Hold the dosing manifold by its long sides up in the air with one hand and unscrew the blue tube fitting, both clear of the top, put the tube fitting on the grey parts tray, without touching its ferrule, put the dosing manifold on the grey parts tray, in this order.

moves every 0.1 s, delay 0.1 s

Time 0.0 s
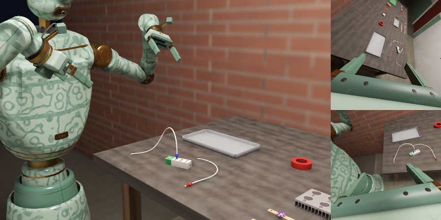C514 R437541498547563562575508434110e358554458 L505534603538561430429471436110e477562678

hold
R500499501
R501499503501499499500
R504498506502498498500
R507496509504497496500e504501501
R509493513506495495500e505501501
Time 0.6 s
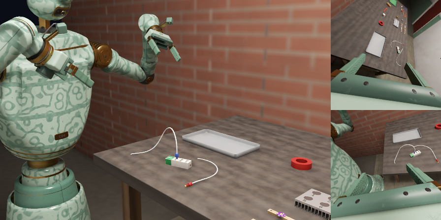C514 R438541499547562563575508435110e359555459 L505534603538561431429471436110e477562678

R511491518508494493500e508502502
R514489522510494492500e510504503
R516485524512494491500e512505504
R518482526515494491500e514505505
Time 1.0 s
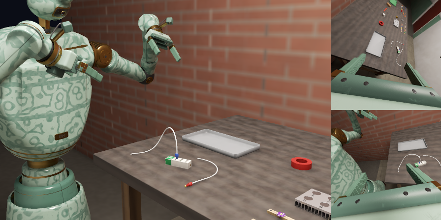C514 R443537506547550573581508442110e362556459 L505534603538561431429471436110e477562678

R519478528518494490500e515506506
R521475528520495490500e516507507
R523472527523497490500e518507508
R525469525525499492500e519508509
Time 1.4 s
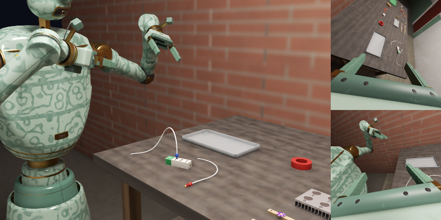C514 R452528518545524586587509452110e369558462 L505534603538561431429471436110e477562678

R528468522527501494500e520508510
R532468518529503496500e521508512
R537471513531506499500e522508513 L499499501
R541477508531508503500e522508515
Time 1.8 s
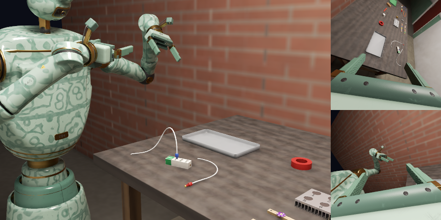C514 R464515527546487588588518456110e378560466 L505534603538561431429471436110e477562678

R547485504530511507500e522508516
R551495501528513511500e522507517
R554507500526515515500e522507518
R553518500521517517500e520507518
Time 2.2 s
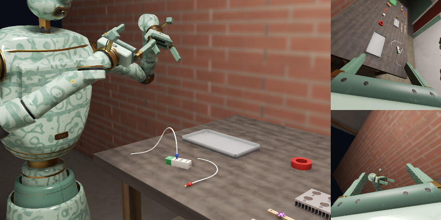C514 R483509529560458568579543457110e387563472 L505534603538561431429471436110e477562678

R547526501515520517500e517506517
R538531501507522517500e514506516
R529533500501522517500e512506514
R524541501496521520500e511506514
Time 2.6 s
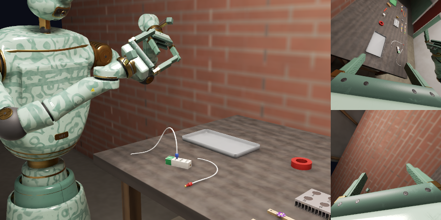C514 R503518529584461539554569452110e395565479 L505534603538561431429471436110e477562678

R518542498493520521500e509504513
R512543493492518523500e508502511
R507544489492516524500e508501509
R503545487492515525500e508501508
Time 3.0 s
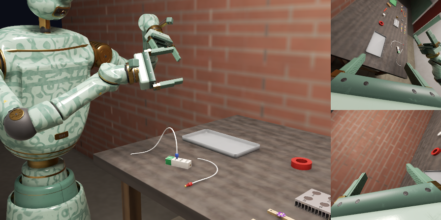C514 R511535528599491514516575436110e399567484 L505533604538561431429471436110e477562678

R497543487491513524500e508499508
R491542489489511525500e507499508
R487539491488509524500e507499508 L499499500
R485535492488507523500e507499507
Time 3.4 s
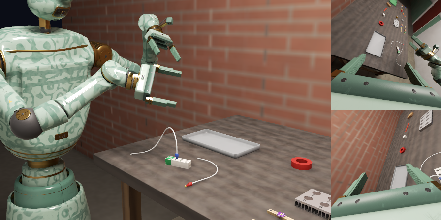C514 R510554523596526494478565427110e402567488 L505533603538561431429471436110e477562678

R483531493488505522500e507499507
R481526494488503521500e506498507
R481521495487501519500e505498507
R482517496488500517500e505499506
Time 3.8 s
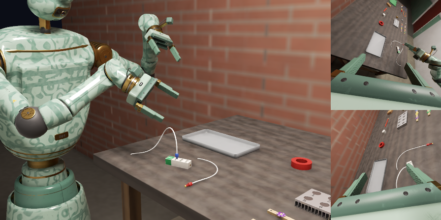C514 R503568520583553481455541421110e404567490 L505533603538561431429471436110e477562678

R483515495489500516500e505500506
R485511495490499514500e504499505
R487507497491499511500e504499504
R488505498492499509500e503499504
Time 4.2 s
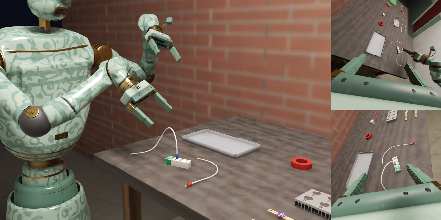C514 R496574518569567472450516415110e406567492 L505534603538561431429471436110e477562678

R491504498494499508500e502500503
R493502498495499506500e502499503
R495502498497499504500e501500502
R497500499498499502500
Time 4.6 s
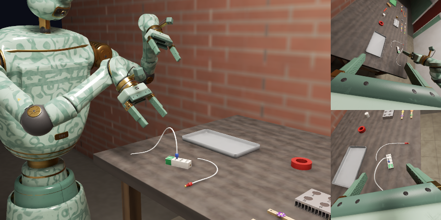C514 R492576517562571466450502413110e407567494 L505534603538561431429471436110e477562678

R499500500
hold
hold
hold
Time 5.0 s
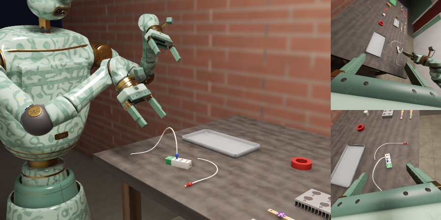C514 R491576517561572466451500413110e407567494 L505534603538561431429471436110e477562678

hold
hold
R499499500
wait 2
R502508496499501498460
R505517492497501495460
R507523490496501493460
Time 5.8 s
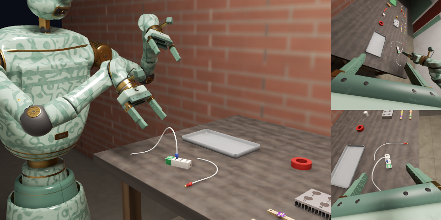C514 R492578516562570464450500413093e407567494 L505533603538561430429471436110e477562678

R509526491496501492464
R511530491495501491500
R512533491494501490500
R511529493495501491500
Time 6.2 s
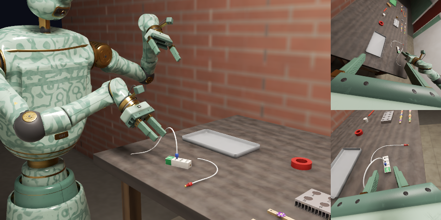C514 R496590512569560459449499414041e402571491 L505533603538561431429471436110e477562678

R508520495497501493500
R504510497498500496500
hold
hold
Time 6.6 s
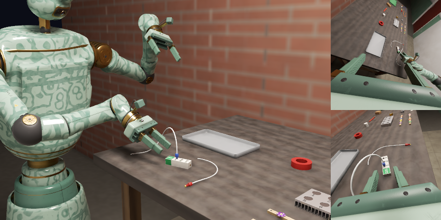C514 R499598510573552455448500415041e401573492 L505533603538561431429471436110e477562678

hold
R503505499
R507511497
R509514495
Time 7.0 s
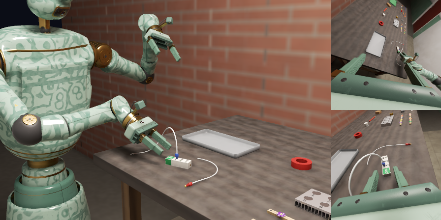C514 R500600510573552456448500414041e401573492 L505533603538561431429471436110e477562678

R508513495
R507512496
R506510497
R503506499
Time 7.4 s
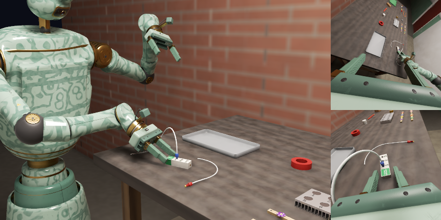C514 R504605508573552456448500414041e402573493 L505533603538561431429471436110e477562678

hold
hold
R499499500500500499460
R500500500500500499460
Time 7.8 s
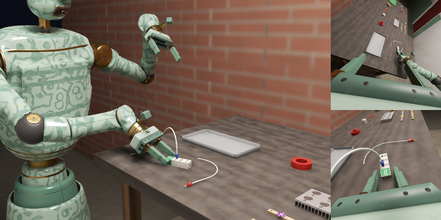C514 R504606507573552456448500414039e402573493 L505533603538561431429471436110e477562678

R500500500500500500475
hold
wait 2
R499486500 L503504487500501500496
R499472500499499501500 L508508473501503499489
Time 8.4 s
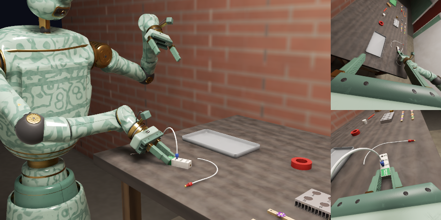C514 R504606507573551456448500414024e402573493 L505534603538561431429471436110e477562678

R500466498497495503500 L512511461501504498500
R500470498494491505500 L514513454501505498493
R500477497492490506500 L514514449501506498500
R500485497491490507500 L514514450501506498492
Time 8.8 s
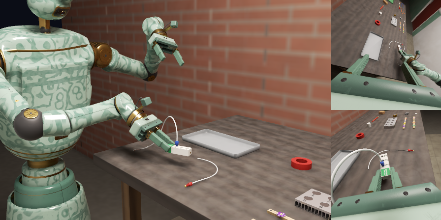C514 R504596507574553458453496412024e403568489 L508537591535562430426473439091e482556676

R500490498493491506500 L511511460500505499500
R500493499495493504500 L508508471500504499500e505447504
R499494499496495503500 L507505477500503498500e495420509
R499494499496495503500 L506505477500503499494e493411498
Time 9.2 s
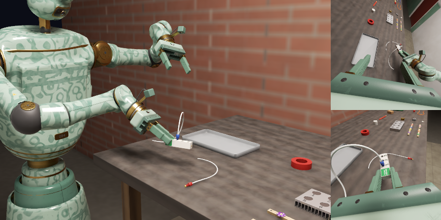C514 R504590506574555462467481407024e403563486 L514544571530563429420476445084e487537676

R499492499495493504500 L505507466501508498500e503423476
R499492498493490505500 L507509457502512497500e513443459
R500490497492489506500 L505510456503516496500
R500489496492489507500 L501506464503517496495
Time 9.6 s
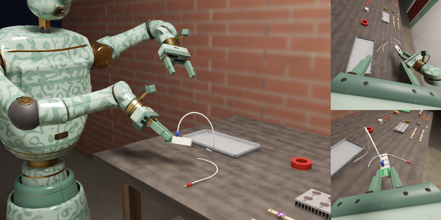C514 R504587505575557466478472406024e403559483 L517547559525565428415480452078e487504668

R499488498492489507500 L498502473504517495500
R499488498491489507500 L497501477504518495500
R499489497491489507500 L497502478504518495500
R499490497492489507500 L498502479504517496495
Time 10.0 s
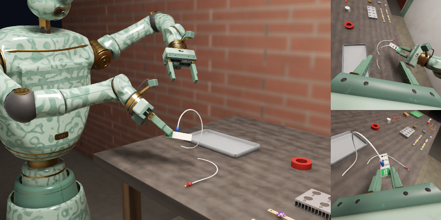C514 R504583504574561470497459409024e403552480 L517549546512568428404488473073e493498654

R499490498493490506500 L497502479504517496500
R499491499494492505500 L497502479504517495500
R499494499496495503500 L497502479504518495500
L497502480504517495495
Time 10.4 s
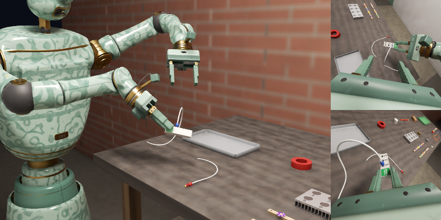C514 R504579503572564474513451414024e403546478 L516550538500572431400494495068e498499643

R499500500500499500500 L497502480504517495500
L497503480505517496497
L496508477505516496500
L495515474504516496500
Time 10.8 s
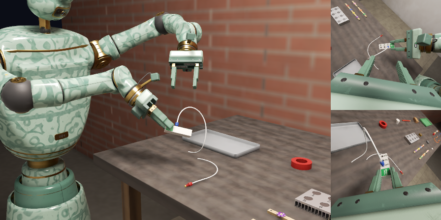C514 R504579503572565475517449415024e403545477 L515552529488577437402501520060e501500630

L493522472503513496500
L492528473502509497487
L492530476
Re500500500 L492529479500501499489e504520480
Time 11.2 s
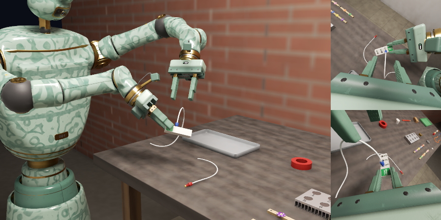C514 R504579502572565475517449415024e403545477 L513561517479582446409504541047e502503614

L493525483e506527488
L495521486e506529492
L497513492e504520496
Re501496499 L498505497e502510499
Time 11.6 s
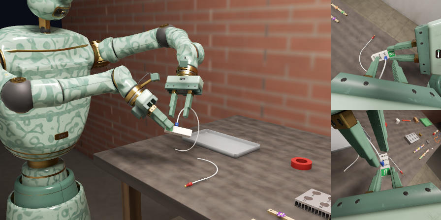C514 R504579503572565475517449415024e403545477 L510572509479582447410505543036e504514607

Le501504502
hold
hold
hold
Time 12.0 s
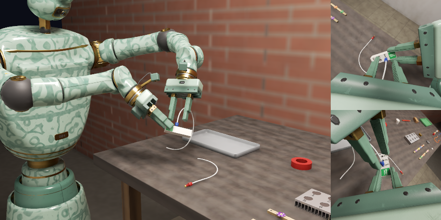C514 R504579503572565475517449415024e403544477 L510573508479582447410505542036e504516607

hold
hold
hold
hold
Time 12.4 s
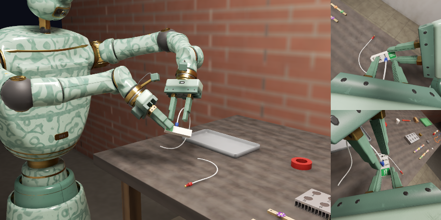C514 R504579502572565475517449415024e403544477 L510573508479582447410505542036e504516607

hold
hold
hold
hold
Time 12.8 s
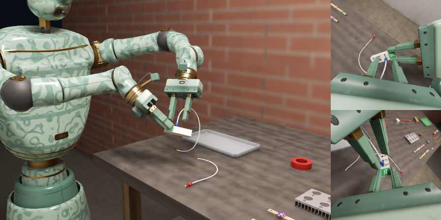C514 R504579502572565475517449415024e403544477 L510573508479582447410505542036e504516607

hold
hold
hold
hold
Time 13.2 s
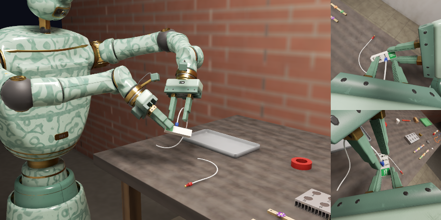C514 R504579502572565475517449415024e403544477 L510573508479582447410505542036e504516607

hold
hold
hold
hold
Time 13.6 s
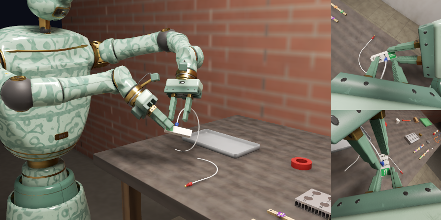C514 R504579502572565475517449415024e403544477 L510573508479582447410505542036e504516607

hold
hold
hold
hold
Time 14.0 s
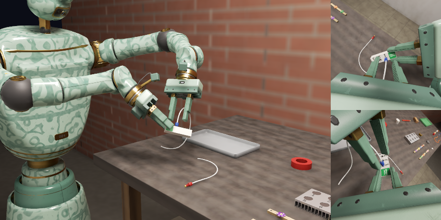C514 R504579502572565475517449415024e403544477 L510573508479582447410505542036e504516607

hold
hold
hold
hold
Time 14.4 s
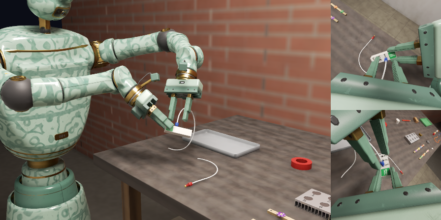C514 R504579502572565475517449415024e403544477 L510573508479582447410505542036e504516607

hold
hold
hold
hold
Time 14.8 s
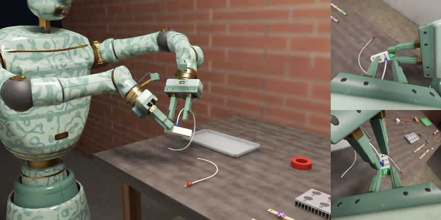C514 R504579502572565475517449415024e403544477 L510573508479582447410505542036e504516607

hold
hold
hold
hold
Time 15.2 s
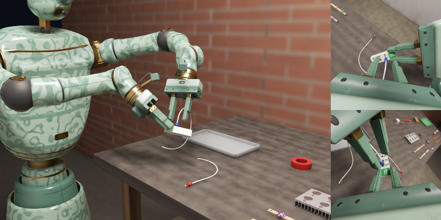C514 R504579502572565475517449415024e403544477 L510573508479582447410505542036e504516607

hold
hold
hold
hold
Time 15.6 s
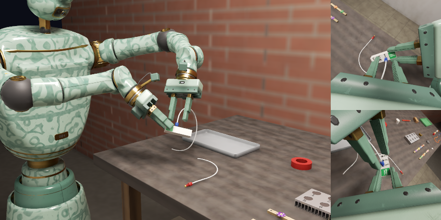C514 R504579502572565475517449415024e403544477 L510573508479582447410505542036e504516607

hold
hold
hold
R498496504 L497499503499500500495
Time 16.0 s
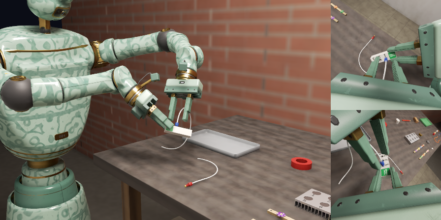C514 R504579502572565475517449415024e403544477 L510573508479582447410505542036e504516607

R496493508 L495499506499500500490
R496492511 L495499508
R496493510 L495499507499500500496
R496494509 L495499506499499500500
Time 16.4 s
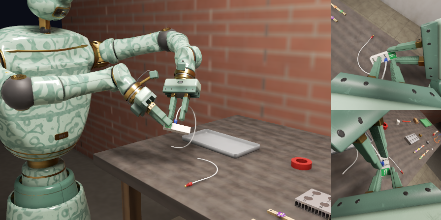C514 R503577505572565475517449415024e404543477 L508573510479582446410505542026e505516609

R496494509 L495498506499499499500
R498495506
hold
hold
